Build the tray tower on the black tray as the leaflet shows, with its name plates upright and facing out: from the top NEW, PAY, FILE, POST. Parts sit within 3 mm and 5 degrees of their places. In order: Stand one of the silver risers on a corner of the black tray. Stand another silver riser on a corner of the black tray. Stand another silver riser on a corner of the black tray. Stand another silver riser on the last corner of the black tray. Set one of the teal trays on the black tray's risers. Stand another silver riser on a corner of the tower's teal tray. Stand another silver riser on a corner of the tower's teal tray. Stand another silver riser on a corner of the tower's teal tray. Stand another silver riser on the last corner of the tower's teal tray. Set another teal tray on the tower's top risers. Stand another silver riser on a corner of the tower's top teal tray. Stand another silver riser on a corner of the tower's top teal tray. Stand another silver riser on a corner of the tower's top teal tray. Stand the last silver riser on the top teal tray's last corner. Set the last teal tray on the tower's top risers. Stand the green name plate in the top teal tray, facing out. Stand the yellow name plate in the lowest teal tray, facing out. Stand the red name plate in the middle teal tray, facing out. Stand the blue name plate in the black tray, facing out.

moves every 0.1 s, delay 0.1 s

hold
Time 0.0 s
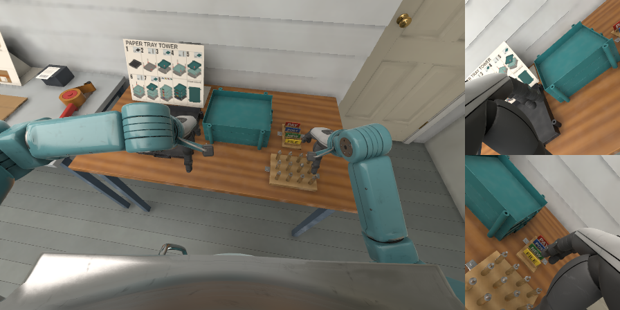C556 R558621334500600500504500600096t515488623i524605624m506606625e577606249 L470600325500600500496500400096t515512623i523394624m506394625e396563296

hold
Li501500500
Li502500500m501500500
Li502500500m502500500
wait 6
Ri501500500
Ri502500500m501500500
Rm502500500
Rm502500500
hold
Ri501500500
hold
Ri500498501 Li501502501
Rt500505501i500491501m500494500 Lt500495501i500509501m500506500
Rt500511501i500486501m500488500 Lt500489501i500514501m500512500
Rt500512501i500488500m500488500 Lt500488501i500512500m500512500
Rt500513500i500490500m500488500 Lt500487500i500510500m500512500
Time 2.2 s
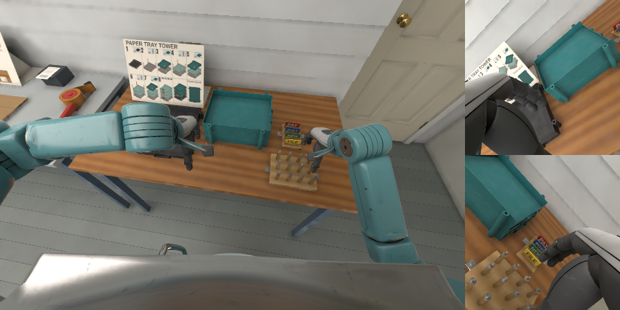C556 R558621334500600500504500600084t515496624i524593626m506597625e577606249 L470600325500600500496500400084t515504624i523407626m506403625e396563296

Rt500512500i500489500m500488500 Lt500488500i500511500m500512500
Rt500512500i500489500m500488500 Lt500488500i500511500m500512500
Rt500512500i500489500m500488500 Lt500488500i500511500m500512500
Rt500511500i500488500m500488500 Lt500489500i500512500m500512500
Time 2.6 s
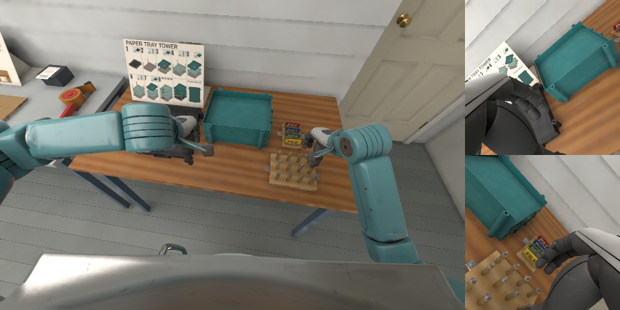C556 R558621334500600500504500600055t515511624i524580626m506582625e577606249 L470600325500600500496500400055t515489624i524420626m506418625e396563296

Rt500510500i500494500m500489500 Lt500490500i500506500m500511500
Rt500508500i500495500m500495500 Lt500492500i500505500m500505500
Rt500503500m500497500 Lt500497500m501503500
Rt500499500 Lt500501500
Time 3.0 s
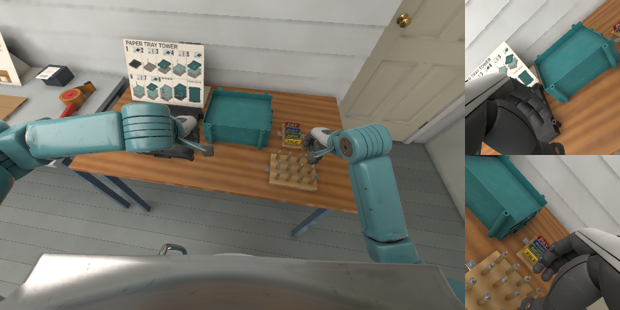C556 R558621334500600500504500600033t515523625i524570626m506571625e577606249 L470600325500600500496500400033t515477625i524429626m506429625e396563296

Rt500505499i500496499m500495499 Lt500494499i500504499m500505499
Rt500502500i500500499m500499500 Lt500498500i500500499m500501500
Ri500501500 Li500499500
hold
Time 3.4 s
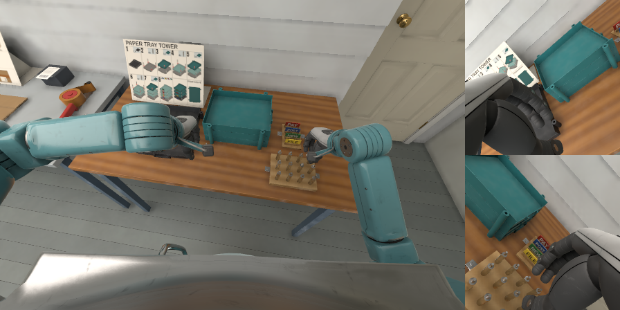C556 R558621334500600500504500600028t515525624i524568625m506568625e577606249 L470600325500600500496500400028t515475624i524432625m507432625e396563296

hold
B499498498
B496490488
B491476471
B486463457
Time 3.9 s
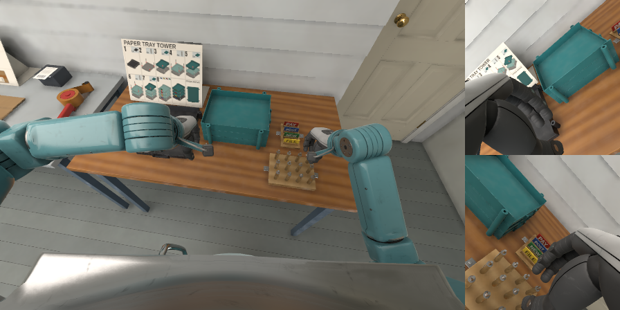C556 R559621334500600500504500600030t515524624i524570625m506569625e578606248 L470601325500600500496500400030t515475624i524430625m507431625e397563295

B483458451
B485462455
B490474468
B496489487
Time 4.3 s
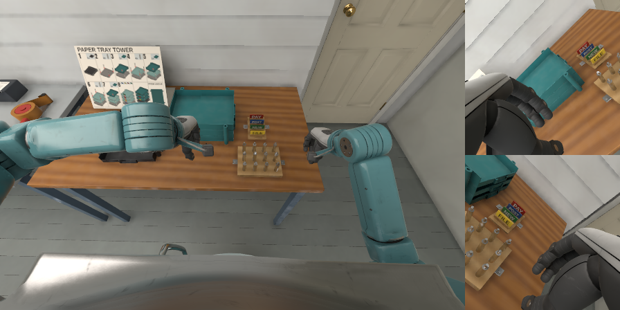C556 R558621334500600500504500600030t515524624i524570625m506569625e575606249 L469600325499600500496500400030t515475624i524430625m507431625e395563296

hold
hold
hold
hold
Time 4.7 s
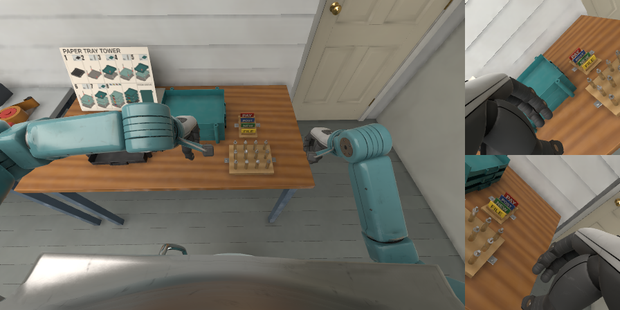C556 R559621334500600500504500600030t515524625i524570625m506569625e577606248 L470600325500600500497500400030t515475624i524430625m507431625e397563295

hold
hold
hold
R501503504500496500500 L506508505500504500500
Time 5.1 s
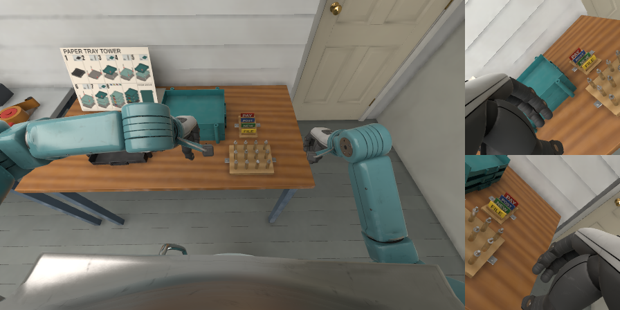C556 R559621334500600500504500600030t515524625i524570625m506569625e577606248 L470600325500600500496500400030t515475624i524430625m507431625e396563295

R502507508500491500500 L513517511500508500500
R502510512500486500500 L518526517500512500500
R502513515500482500500 L523532520500515500500
R502514516500481500500 L525534521500516500500
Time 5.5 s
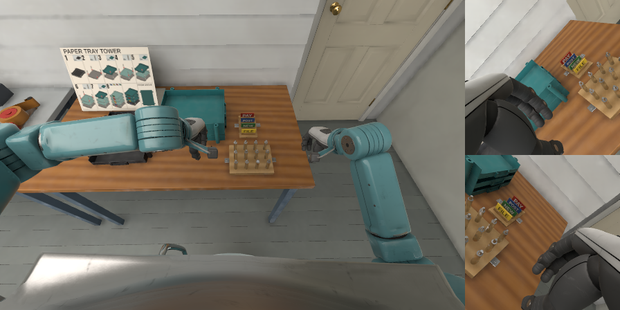C556 R559624337500600500491500600030t515524625i524570625m506569625e580605250 L475607329500600500486500401030t515475624i524430625m507431625e398565296

R503514516500481500500 L525535522501516499500
R503514516501481501500 L525535522501516499500e516507505
R502514516501481501500 L525535522500517499500
R503513517500482500500 L525534522500517499500
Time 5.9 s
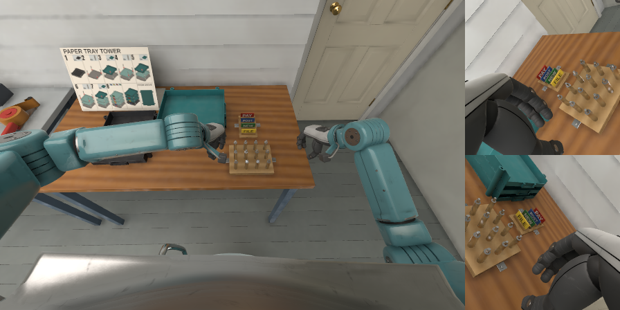C556 R560630344500600500463500593030t515524625i524570625m506569625e585601255 L485622338499600500463499407030t515475624i524430625m507431625e405569297

R502513516500482500500 L524535522501516499500
R502511514500484500500 L523536521501516499500
R502509511500487500500 L521539518501516499500
R501507508501490501500 L516542513501510499500
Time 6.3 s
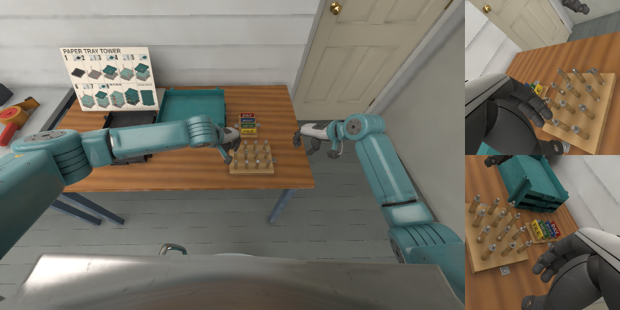C556 R561635351500600500440501580030t515524625i524570625m506569625e588597263 L496637348500600499441499419030t515475624i524430625m507431625e416572300

R500505505501493501500 L509544508500504500500
R500502503500497500500 L504540503e522513495
L501533501e516511495
L500525500e512509495
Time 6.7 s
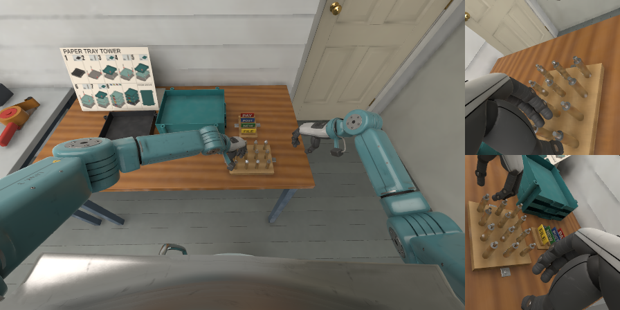C556 R561638353500600500432500573030t515524625i524570625m506569625e588595267 L500655352499600499434499425030t515475624i524430625m507431625e427578299

L500517500
L500508500
hold
hold
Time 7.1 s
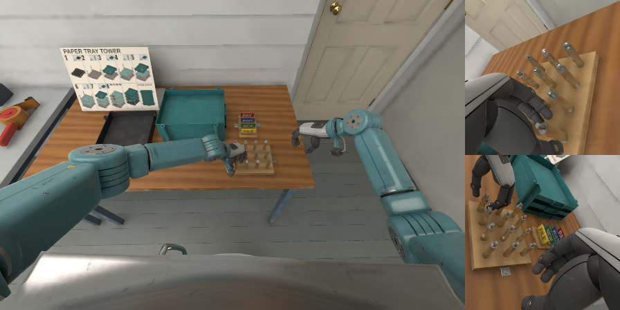C556 R561637353500600500432500573030t515524625i524570625m506569625e588595267 L500663352500600500434500425030t515475624i524430625m507431625e431581298

hold
Lt500495500i500505500m500505500
hold
Lt500495500i500505500m500505500
Lt500495500i500505500m500505500
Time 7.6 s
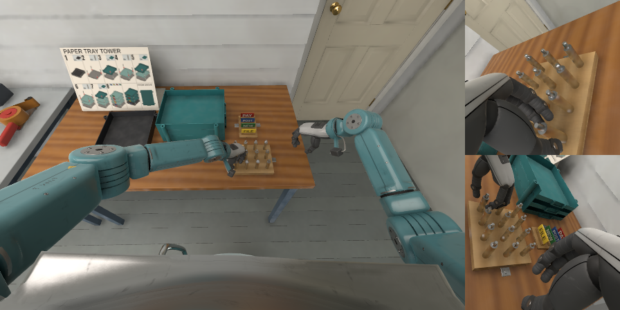C556 R561637353500600500432500573030t515524625i524570625m506569625e588595267 L501663352500600500434500425023t515472625i524434626m507435625e431581298

Lt500496500i500505500m500505500
Lt500495500i500506500m500505500
Lt500495500i500506500m500506500
Lt500495500i500506500m500503500
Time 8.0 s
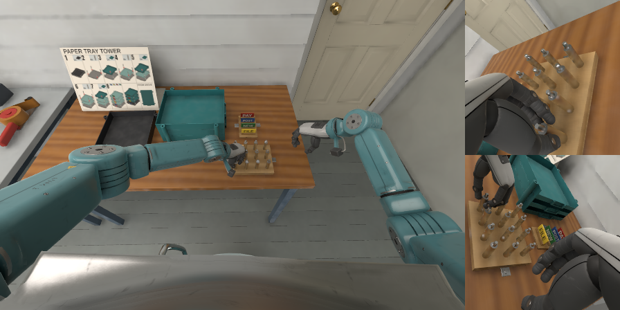C556 R561637353500600500432500573030t515524625i524570625m506569625e588595267 L501663352500600500434500425012t516467625i524440626m507440626e431581298

Lt499500499i500506499m500500499
Lt500496498i500502499m500503498
L500494500i500500499
L500482500
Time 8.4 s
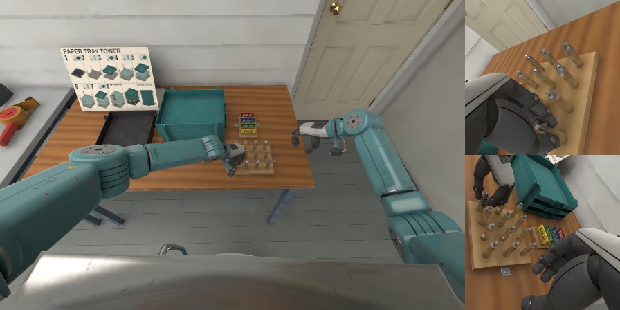C556 R561637353500600500432500573030t515524625i524570625m506569625e588595267 L500663352500600500434500425008t515467625i524445626m507442625e431581298

L500468501
L500456501
L493452503
L481456506500501500500e472475508
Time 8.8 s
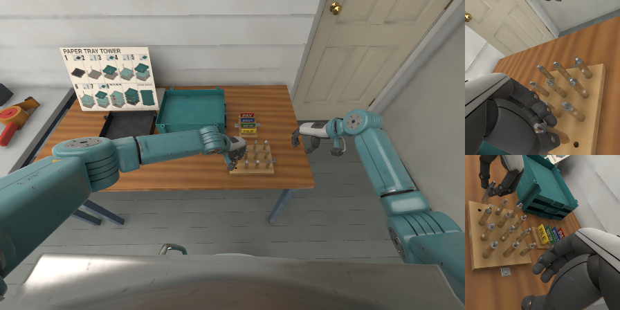C556 R561637353500600500432500573030t515524625i524570625m506569625e588595267 L501650352500600500434500425008t516466624i524443625m507442625e425576300

L468467510500502500500e468475505
L458479514500503500500
L452487516499503500500
L450490517499503500500
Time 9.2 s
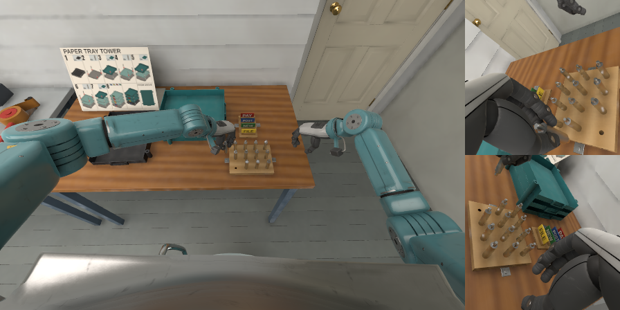C556 R561638353500600500432500573030t515524625i524570625m506569625e588595267 L488636356500600501432500427008t516466624i524443625m507442625e412566302

R494501499 L450490517500503500500
R484503499 L450490517500502500500
R472506498 L454491515500502500500
R463508498 L461492513500502500500
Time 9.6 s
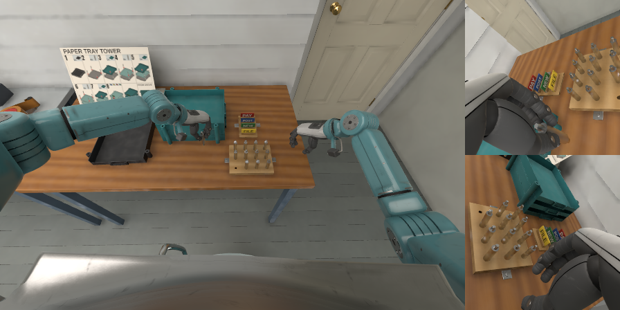C556 R558638353500600500432500573030t515524625i524570625m506569625e586596267 L467631363500600500429500429008t516466624i524443625m507442625e400561299

R457511497 L470494510500502500500
R457514498 L479496507e494495498
R464522498 L487498504
R476533499
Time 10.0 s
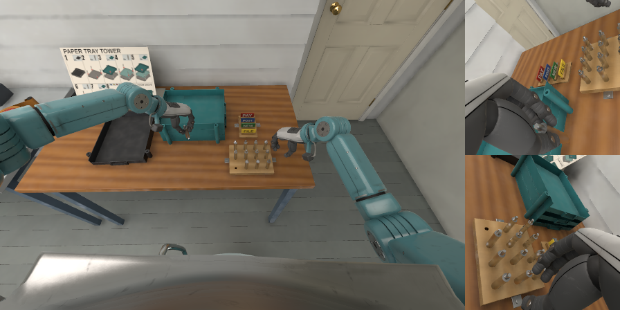C556 R541643352500600500432500573030t515524625i524570625m506569625e577599268 L453628368500600500427501431008t516466624i524443625m507442625e395558297

R488538499
R496535500
R499527500
R500519499e501498502
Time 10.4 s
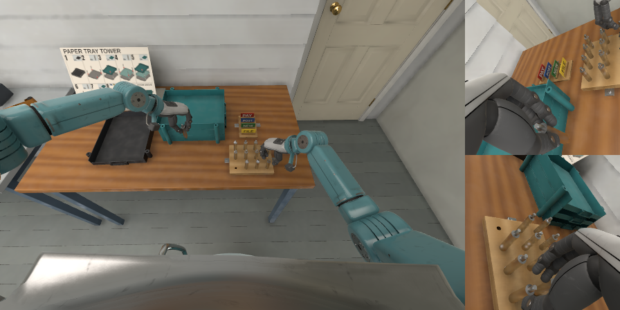C556 R534658352500600500432500573030t515524625i524570625m506569625e571601268 L452628368500600500427500431008t516466624i524443625m507442625e395558297

R501511499e504498502
R502505500e502499501
L500500500
hold
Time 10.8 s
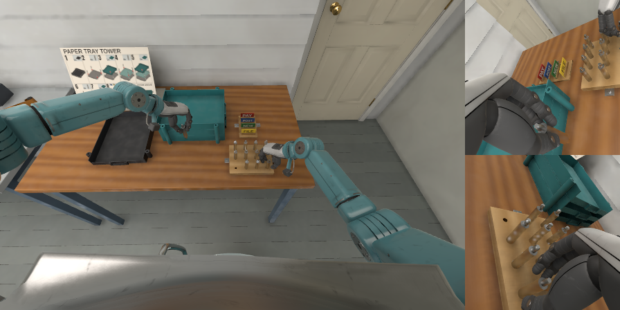C556 R534663352500600500432500573030t515524625i524570625m506569625e571600269 L452628368500600500427500431008t516466624i524443625m507442625e395558297

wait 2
Rt500503500i500497500m500497500
Rt500505500i500495500m500495500
Rt500505500i500495500m500495500
Rt500505500i500495500m500495500
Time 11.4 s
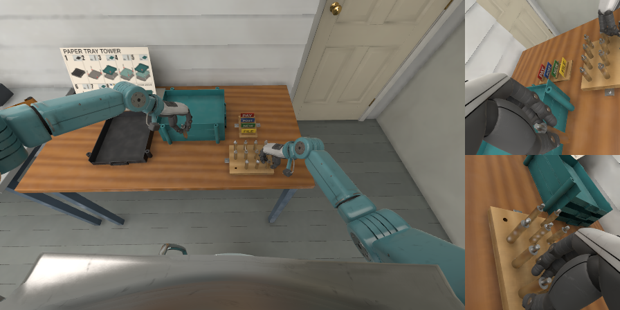C556 R534663352500600500432500573023t515528625i524566626m506565625e571600269 L452628368500600500427500431008t516466624i524443625m507442625e395558297

Rt500504500i500495500m500495500
Rt500505500i500494500m500495500
Rt500505500i500494500m500495500
Rt500505500i500494500m500495500
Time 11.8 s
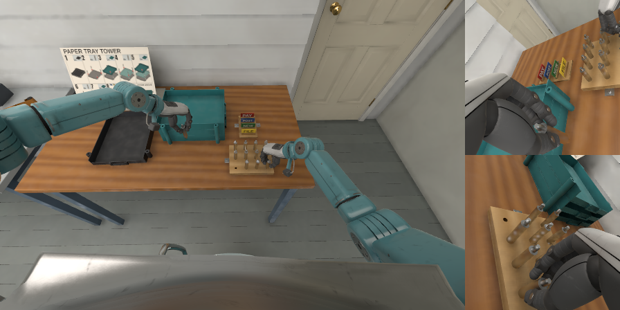C556 R534663352500600500432500573011t515533625i524559626m506560626e571600269 L452628368500600500427500431008t516466624i524443625m507442625e395558297

Rt499500500i500494500m500500499
Rt500503499i500498499m500498499
R500498500t500505499m500497499
R500489501
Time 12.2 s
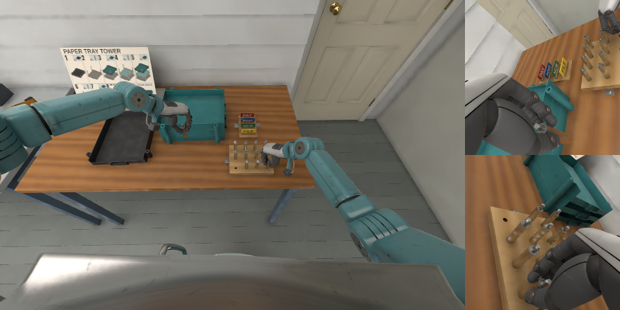C556 R534663352500600500432500573008t515534625i524555626m506558626e571600269 L452628368500600500427500431008t516466624i524443625m507442625e395558297

R500477501t500504499
R500465501
R499456501
R494454504500501500500
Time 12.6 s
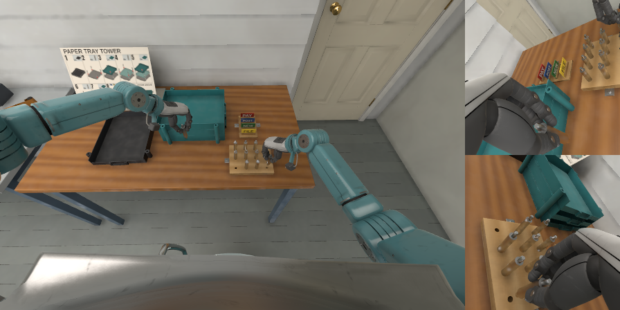C556 R534649352500600500432500573007t515535625i524556625m506558626e575599269 L452628368500600500427500431008t516466624i524443625m507442625e395558297

R487456507500502500500
R476464512500504500500
R468473516499506500500e482490522
R467480516499506500500e487486524
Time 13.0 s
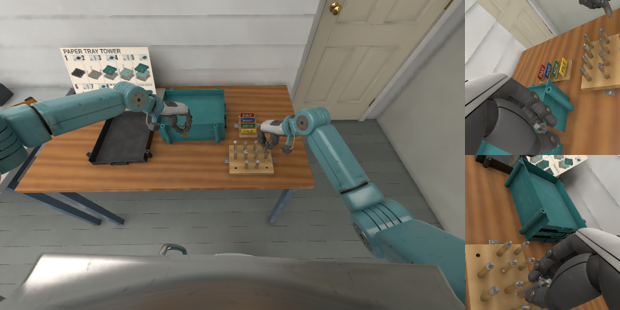C556 R527634356500600500436500576007t515535625i524556625m506558626e573597273 L452628368500600500427500431008t516466624i524443625m507442625e395558297

R472485513500504500500e494485522
R481490510500503500500e499487517
R487493507500502500500e500489512
R494496503e501494506
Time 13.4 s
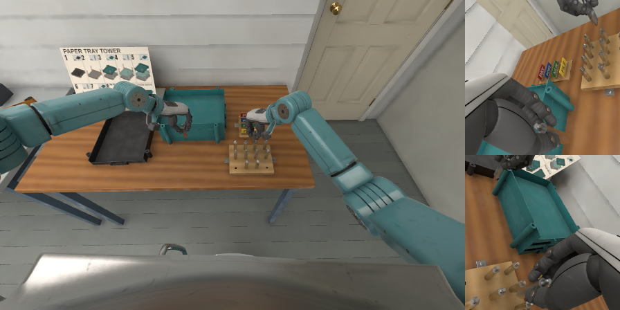C556 R516628361500600499440501580007t515535625i524556625m506558626e569591282 L452628368500600500427500431008t516466624i524443625m507442625e395558297

R498498501e501498501
Re501500499
hold
B500501500
R500500500500501500500 B503504501
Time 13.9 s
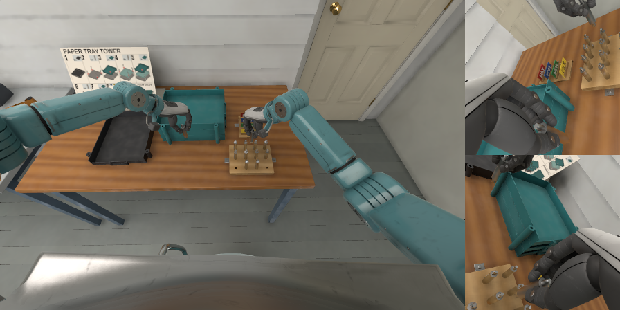C556 R515628362500600500441501581007t515535625i524556625m506558626e569590284 L452628368500600500427500431008t516466624i524443625m507442625e395558297

B508510502
B513517503
R498501501 B518524505
B523530506
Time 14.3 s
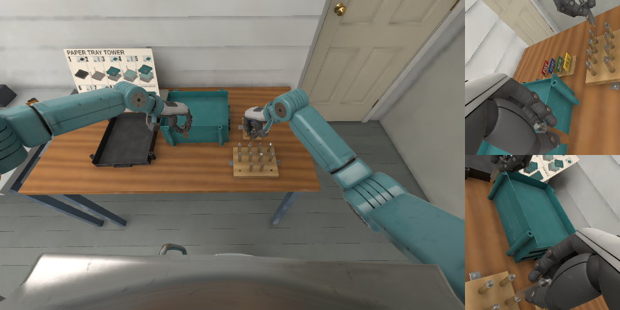C556 R515628362500600500441500581007t515535625i524556625m506558626e570590283 L451628368500600500427500431008t516466624i524443625m507442625e396558296

B527536507
B531541508
B534546509
B536549509
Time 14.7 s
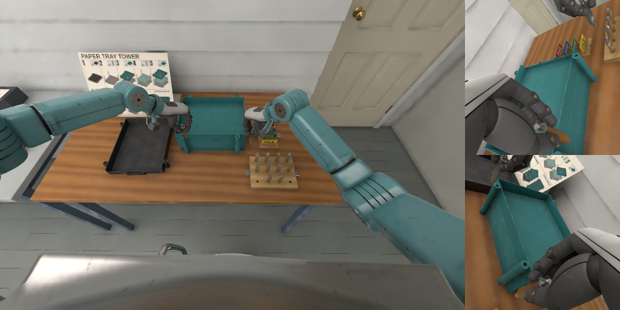C556 R515628362500600500441500581007t515535625i524556625m506558626e571590282 L452628368500600500427500431008t516466624i524443625m507442625e397558295

B538552510
B540553510
B541554511
B540554511
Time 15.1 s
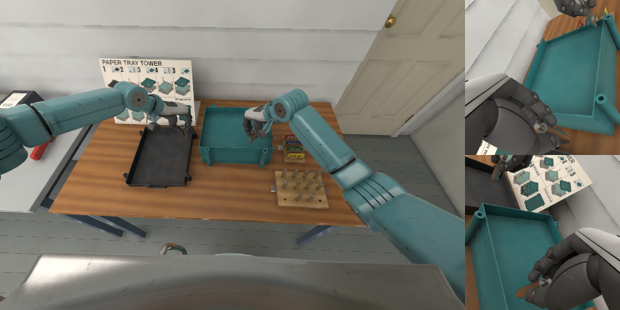C556 R515628362500600500441501581007t515535625i524556625m506558626e572590281 L452628368500600500427500431008t516466624i524443625m507442625e398558295

B539553510
B538551509
B536548509
B533544509
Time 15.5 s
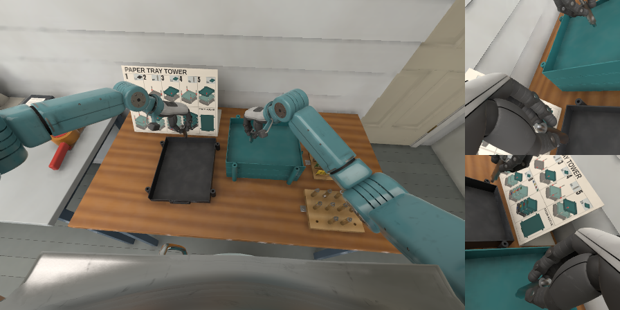C556 R515628362500600500441501581007t515535625i524556625m506558626e572590281 L452628368500600500427500431008t516466624i524443625m507442625e398558295

B530540508
B526535507
B521529506
B517522504
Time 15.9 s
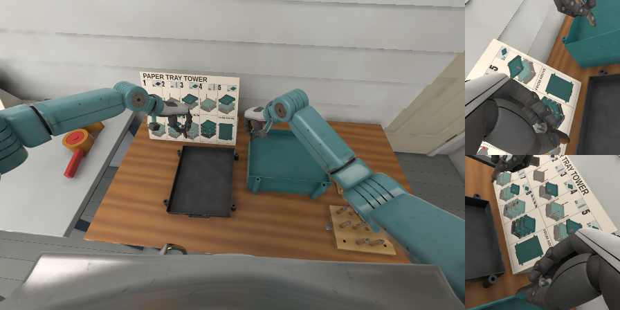C556 R515628362501600500441501581007t515535625i524556625m506558626e571590282 L452628368500600500427500431008t516466624i524443625m507442625e397558295

B512516503
B507509502
hold
hold
